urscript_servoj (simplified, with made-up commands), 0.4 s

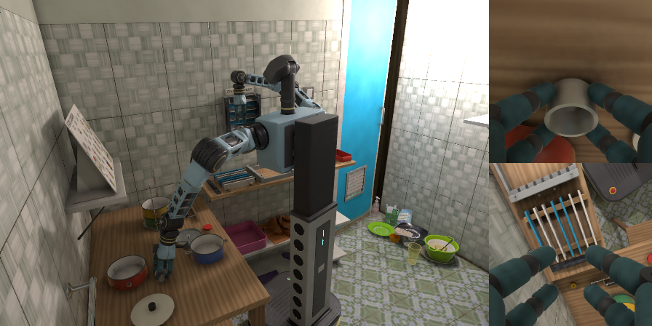R joints 118 19 -85 90 -63 103 112, 404 -20 451, 0 0 -100, -80 60 1, 22, tips 19 -19 131, 19 19 131, -19 19 131, -19 -19 131. L joints 66 120 -127 98 65 -21 -17, 103 664 28, 9 30 -95, -96 28 0, 23, tips 19 21 131, 19 -19 131, -19 -19 131, -19 20 130. Torso joints 754. Base. Camera -806 987 817, 71 -60 -37, -66 -75 -5
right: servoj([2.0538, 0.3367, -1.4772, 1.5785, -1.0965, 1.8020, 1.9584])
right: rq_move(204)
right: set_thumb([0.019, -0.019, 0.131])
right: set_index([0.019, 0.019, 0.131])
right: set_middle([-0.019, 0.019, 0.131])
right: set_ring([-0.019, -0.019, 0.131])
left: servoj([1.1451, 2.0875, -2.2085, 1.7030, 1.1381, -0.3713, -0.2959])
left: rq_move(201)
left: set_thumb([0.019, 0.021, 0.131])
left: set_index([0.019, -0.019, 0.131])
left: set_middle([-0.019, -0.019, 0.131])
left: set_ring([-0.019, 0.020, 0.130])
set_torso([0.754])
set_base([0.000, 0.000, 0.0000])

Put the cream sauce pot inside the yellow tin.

right: servoj([2.0519, 0.3373, -1.4785, 1.5789, -1.0980, 1.8004, 1.9574])
right: set_thumb([0.019, -0.020, 0.131])
right: set_ring([-0.019, -0.020, 0.131])
left: servoj([1.1497, 2.1605, -2.0420, 1.9184, 1.0414, -0.5911, -0.2131])
left: rq_move(236)
left: set_thumb([0.019, 0.014, 0.128])
left: set_index([0.019, -0.009, 0.127])
left: set_middle([-0.019, -0.011, 0.128])
left: set_ring([-0.019, 0.012, 0.128])
set_base([0.000, 0.000, -0.0005])
